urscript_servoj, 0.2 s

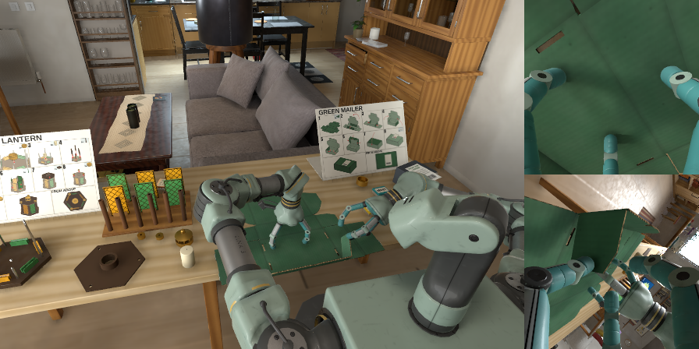R joints 75 55 -78 104 -72 66 103, 465 -119 898, -5 82 -57, -3 57 82, 44, tips 0 -30 147, 26 15 147, -26 15 147. L joints 98 14 -108 82 -111 87 43, 563 47 821, 9 1 -100, 100 3 9, 110, tips 0 65 146, 53 -31 148, -54 -32 147. Torso joints 261. Base. Camera -199 310 1605, 81 -19 -56, -22 -98 1
servoj([1.3119, 0.9603, -1.3653, 1.8213, -1.2484, 1.1454, 1.8004]) # right
rq_move(176) # right
set_thumb([0.000, -0.030, 0.147]) # right
set_index([0.026, 0.015, 0.147]) # right
set_middle([-0.026, 0.015, 0.147]) # right
servoj([1.7058, 0.2501, -1.8889, 1.4344, -1.9322, 1.5222, 0.7487]) # left
rq_move(58) # left
set_thumb([0.000, 0.065, 0.146]) # left
set_index([0.053, -0.031, 0.148]) # left
set_middle([-0.054, -0.032, 0.147]) # left
set_torso([0.261])
set_base([0.000, 0.000, 0.0000])

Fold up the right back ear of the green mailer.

servoj([1.3485, 0.9615, -1.3789, 1.7287, -1.2900, 1.1648, 1.8296]) # right
rq_move(177) # right
set_index([0.027, 0.015, 0.146]) # right
servoj([1.7315, 0.2899, -1.8824, 1.5535, -1.9307, 1.5471, 0.8142]) # left
rq_move(61) # left
set_thumb([0.000, 0.064, 0.146]) # left
set_index([0.054, -0.032, 0.147]) # left
set_middle([-0.048, -0.034, 0.148]) # left
set_base([0.000, 0.000, 0.0001])
